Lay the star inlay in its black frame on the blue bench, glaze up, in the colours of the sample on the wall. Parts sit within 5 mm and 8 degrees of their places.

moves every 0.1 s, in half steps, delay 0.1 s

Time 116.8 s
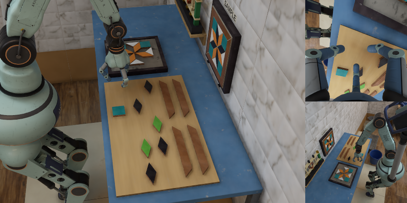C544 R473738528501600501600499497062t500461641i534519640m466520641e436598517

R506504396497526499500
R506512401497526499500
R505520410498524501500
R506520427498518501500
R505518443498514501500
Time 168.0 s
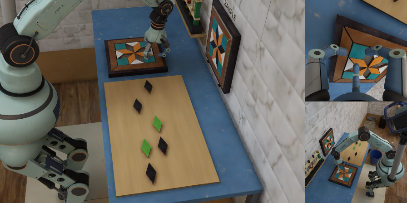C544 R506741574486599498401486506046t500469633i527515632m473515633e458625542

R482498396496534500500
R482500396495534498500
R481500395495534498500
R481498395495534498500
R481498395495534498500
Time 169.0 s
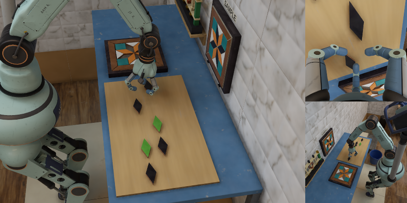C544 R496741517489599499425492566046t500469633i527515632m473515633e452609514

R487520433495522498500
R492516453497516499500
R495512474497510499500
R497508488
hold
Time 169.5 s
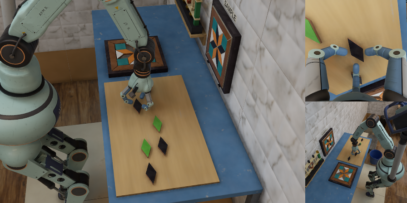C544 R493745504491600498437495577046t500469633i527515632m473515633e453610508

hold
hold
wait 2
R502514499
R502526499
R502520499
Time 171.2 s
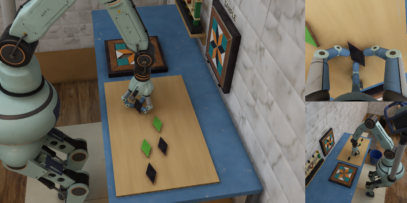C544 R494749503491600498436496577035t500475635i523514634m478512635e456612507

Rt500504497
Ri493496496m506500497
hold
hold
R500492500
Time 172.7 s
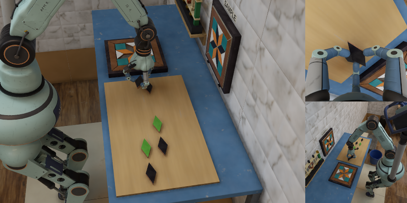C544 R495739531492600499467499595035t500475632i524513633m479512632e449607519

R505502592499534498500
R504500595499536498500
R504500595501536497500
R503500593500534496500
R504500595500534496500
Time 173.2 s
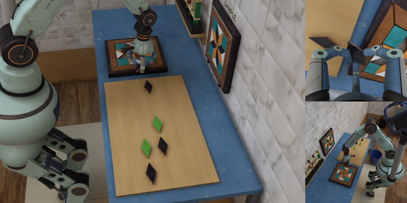C544 R496739557495600500500500600035t500475632i524513633m479512632e449611531

R504500595500534496500
R503500593500536496500
R503502589500534496500
R503506580501530497500
R502512567501524497500t500501500i492497496m505501498
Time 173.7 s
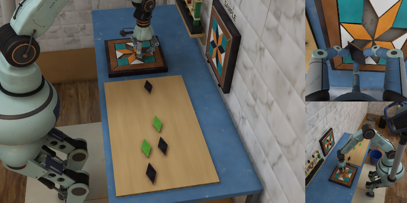C544 R497739582499600500531501595035t500475632i524513633m479512632e449616543

R502516552501518497500i493497496m504501498
R501514532501512497500m503501499
R500510515502508499500
Rt500501500
Ri493497496
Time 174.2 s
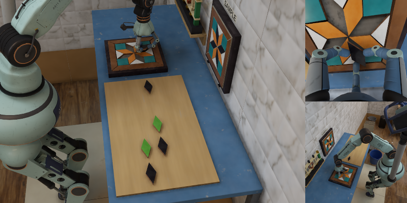C544 R497743594501600500546500589035t500475632i524513632m479513632e450622550

R500500500
Rt500501499m504500498
hold
hold
hold
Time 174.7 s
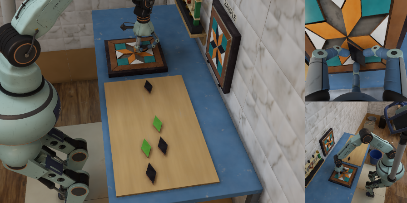C544 R497743595501600500546499589035t500475632i523513632m479513633e450622550

R500500500491502495500
R498500501481504491500
R496502502477504488500
R498502501480504489500
R499502498486502493500
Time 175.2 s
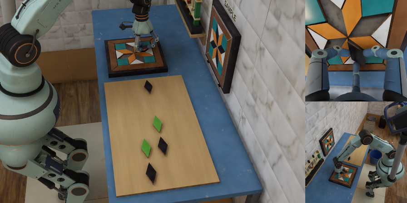C544 R497743594506599490548506587035t500475632i523513632m479513632e449623554

R500504500
R499504503
R499502503502500499500
R498502501511500504500
R499504498518500510500
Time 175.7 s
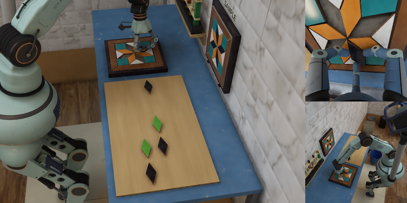C544 R497744594509598484549510586035t500475632i523513632m479513632e448625556

R503506497523500512500
R503506497522500510500i493498497
R501502497513500505500
R500500500
hold
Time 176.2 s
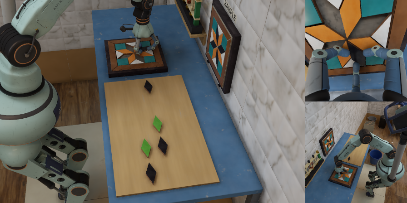C544 R497745594501600500549499587035t500475632i523513632m478513632e451623551

hold
Ri495498498m503500499
Rt500501500i498499499m501500500
Rt500499500i501501500m499501500
Rt500496500i503502500m497502500
Rt500495500i504502501m496502500
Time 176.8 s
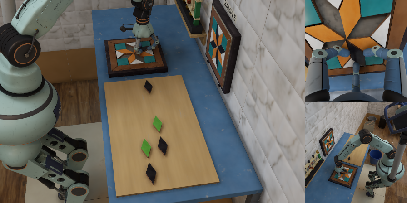C544 R497745594501600500549499587036t500475632i523513632m478513633e451623551

Rt500495500i503501500m496502500
Ri501501500
Rm498501500
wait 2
R500498500i501500500
R500490500
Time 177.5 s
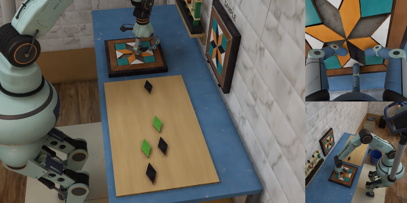C544 R497745594501600500549499587046t500469632i526515632m473516633e451623551

R500482496
R503478481501504502500
R506480460501508502500
R510486436501512502500
R512494415499516503500
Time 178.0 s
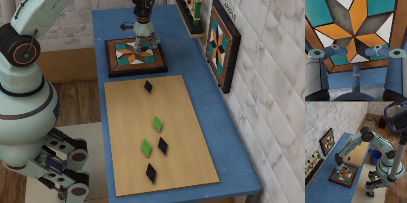C544 R498740588501600501552499585046t500469632i527515632m473516633e450619548

R514500404499518503500
R515500399498518501500
R516500400498518501500
R515500401497518503500
R515500399497518503500
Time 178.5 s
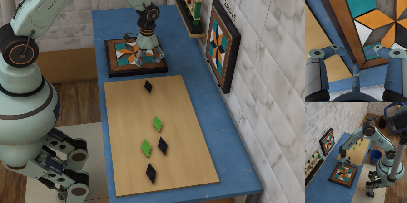C544 R501740562499600500566501575046t500469632i527515632m473516633e451614535

R515500397499518503500
R515500397498518501500
R514500399496518502500
R514500399496518502500
R516500400499518503500
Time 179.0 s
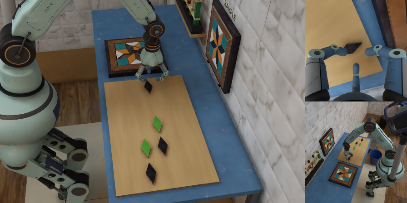C544 R505740534497600499577503563046t500469632i527515632m473516633e453611522

R516500399499518503500
R515500401496518502500
R515500401496518502500
R515500399496518502500
R517500396496520502500
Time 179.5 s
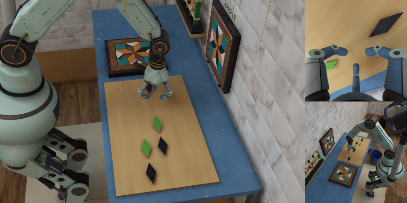C544 R509740507494600499587505549046t500469632i527515632m473516633e456612510

R516500399496518502500
R516500400496518502500
R515502401496518502500
R514500399498518501500
R514502399498518501500
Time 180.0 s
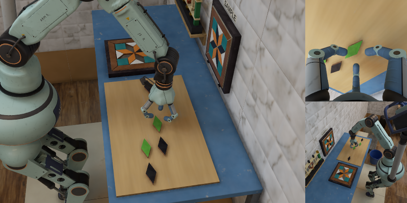C544 R513740479492600498594508533046t500469632i527515632m473516633e459616497

R514510406496518502500
R513518413496516502500
R512520429496512502500
R508520446498510501500
R505516467
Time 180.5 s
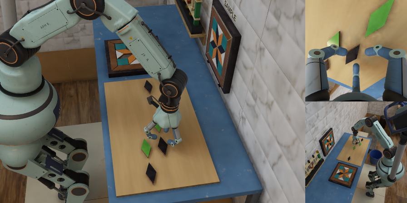C544 R516744456490600498598510519046t500469632i527515632m473516633e463623485

R503510481497504499500
R501504493
R499502498500500500500
hold
hold
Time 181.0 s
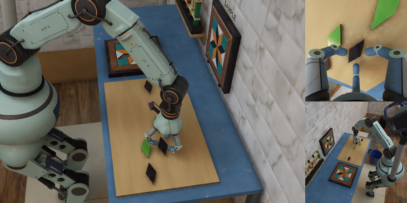C544 R517745452490600498598510517046t500469632i527515632m473516633e464626482

R501500502
hold
hold
hold
R500514500
R500526500
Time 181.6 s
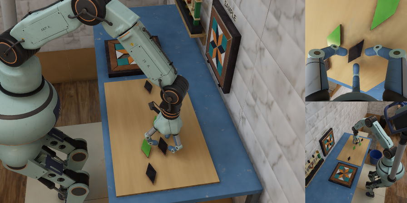C544 R517746452490600498598510517046t500469632i527515632m473516633e464626482

R500520500
hold
hold
Rt500505500i495497500m505497500
Rt500511500i490494500m511494500
Rt500510500i490494500
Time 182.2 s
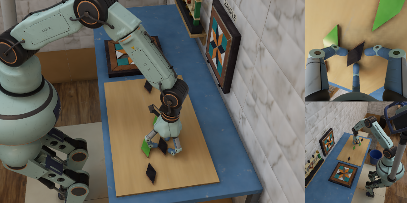C544 R517749452490600498598510517042t500471632i525514632m475515633e465628481

Rt500505500
R500504500t500501498i498498497m502497497
Rt500503496i496496495m504495494
Rt500505496i495496494m505495494
Ri495496496
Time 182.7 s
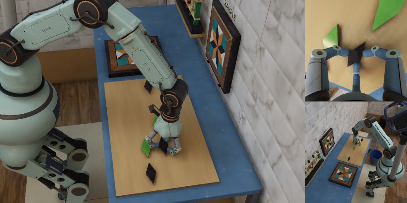C544 R517749452490600498598510517035t500473632i522513632m479513633e465628481

Rt500505498i496496497m504495497
Ri497495498
hold
R500500500
R500492500
R500482504
R494474520499504498500i498495498m502495498
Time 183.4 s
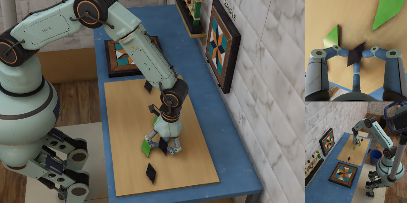C544 R517748452490599498598510517034t500473632i521513631m480513632e465628481

R487470539497510499500
R481468564497518499500
R476470583497522497500
R472476594497524497500
R469480597497526497500
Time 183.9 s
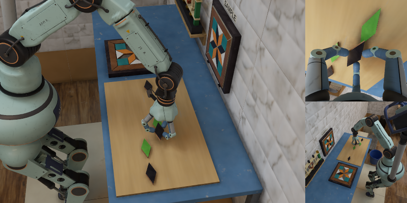C544 R513741465492600496600508505034t500473633i521512631m480513632e460618490

R468488598498526495500
R468496600498526495500i499495499m501495498
R469500602498526496500
R468500600498526496500
R467500601498526496500
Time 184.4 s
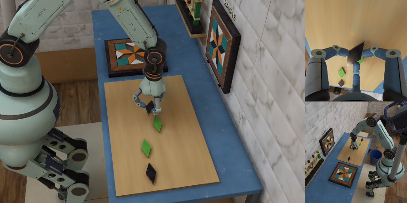C544 R505738493496600495598503480034t500472633i521512632m480512632e453609503

R467498603498526495500
R468500600498526495500
R470500599499526494500
R470500599499526494500
R468498600499526494500
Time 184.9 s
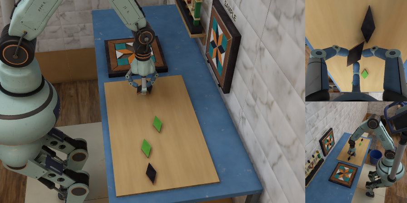C544 R496738520500600493590497457034t500472633i521512632m480512632e447605516

R468500600499526494500
R470500599499524494500
R468500600499526494500
R469500602501526493500t500507496m500495499
R470500599501526493500
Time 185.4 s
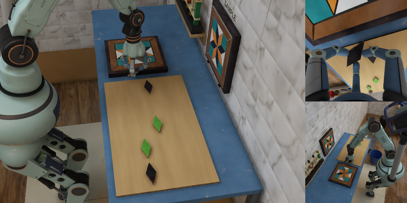C544 R488738548504599490577491437034t500472633i521512632m480512632e443605529

R468500600501526493500
R470504593501524493500
R473506585501522493500
R477510570500518496500
R485514553500514496500
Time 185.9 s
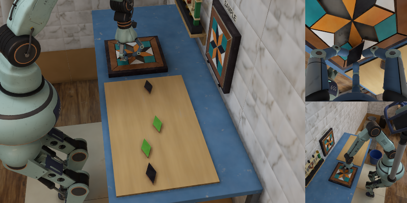C544 R480739574509599489560486421035t500472633i521512632m479512632e440608542

R492514535501508497500
R495510518502504499500
R496506506
hold
R500500500
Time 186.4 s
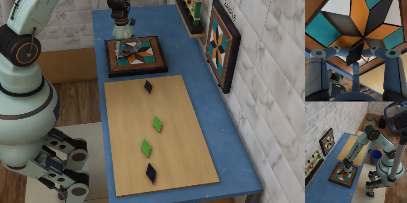C544 R478742582510599489554485417035t500472633i521512632m479512632e439611548

hold
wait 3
R502500499509500509500
R502502499518500516500
R504502498523500518500
R502504499522502519500
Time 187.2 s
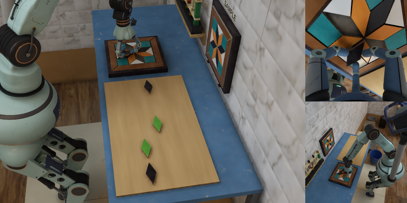C544 R478742582504600495555494417035t500472633i521512632m479512632e441611546

R502508499514502511500
R500512500506500504500
R497510503
R497506503499500498500
R499504503493500494500
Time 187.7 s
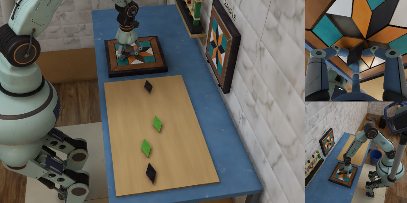C544 R478744583496600506554508416035t500472633i521512632m479512632e444612543

R498504501488500492500
R498502501490500493500
R500502500
hold
hold
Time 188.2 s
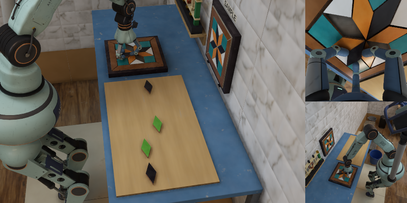C544 R477745583500600500554500416035t500472633i521512632m479512632e443612546

Rt500505497i499497499m501497499
Rt500502499i500499500m500499500
Rt500499500i501501500m499501500
Rt500496500i503502500m497502500
Rt500494500i504503500m495503500
Rt500497500i504503500
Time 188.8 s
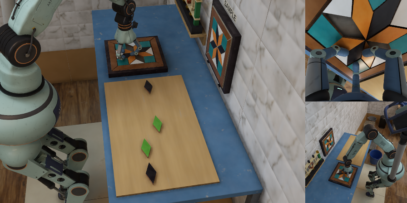C544 R477745583500600500554500416037t500471633i522513632m478512632e443612546

Ri503502500m497502500
hold
R500498500
R500490500
R501482497
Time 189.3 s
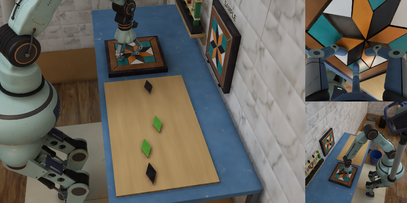C544 R477745583500600500554500416046t500468633i526515632m474515632e443612546

R503476481500498500500
R507478462
R510486436
R515494416499498498500
R517498407
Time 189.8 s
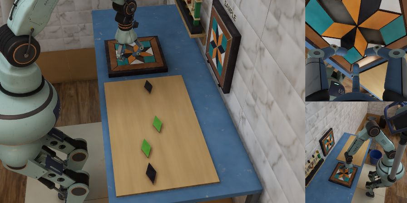C544 R479740572501600500555500417046t500468633i526515632m474515632e441608540

R515500403499498498500
R517500402501498497500
R517500402
R515500401499498498500
R516500400
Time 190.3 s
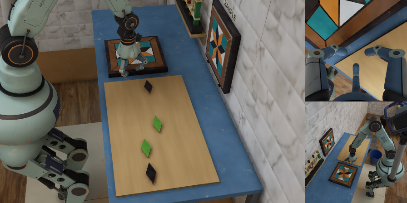C544 R484740546503600501557499418046t500468633i526515632m474515632e442603527

R518500400499498498500
R517500402499498498500
R516500400498498496500
R515500403
R516500400497498499500
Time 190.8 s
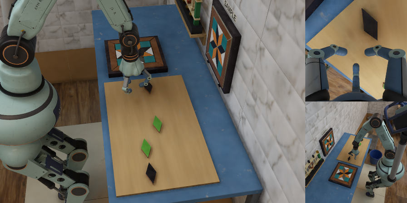C544 R488740519505600501558498419046t500468633i526515632m474515632e443602515

R517500402499496498500
R518502400
R517502402499498498500
R517500402
R516500400497498497500
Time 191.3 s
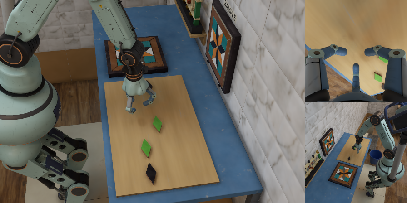C544 R493740492506600502560498420046t500468633i526515632m473515632e445603503

R517500402498498496500
R518500404499498498500
R517500402499498498500
R516502400
R516502400499498498500
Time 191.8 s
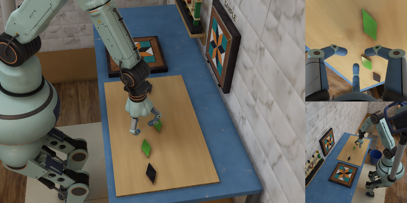C544 R497740465508600502562496421046t500468633i526515632m473515632e448607490

R518500400498498496500
R517500402498498496500
R517502402
R517510407499498498500
R515518416
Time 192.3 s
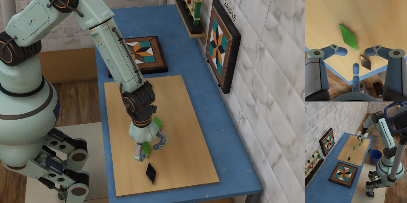C544 R502740438509600502563495423046t500468633i526515632m473515632e450614476

R511520433497498499500
R509518448
R505514467499500498500
R503512481
hold
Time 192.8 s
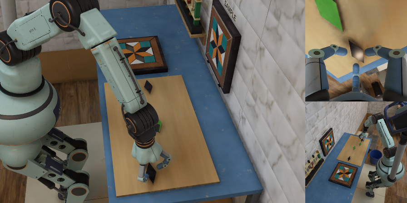C544 R504745423510599502564495423046t500468633i526515632m473515632e453622466

hold
hold
hold
hold
R500514500
R499526503
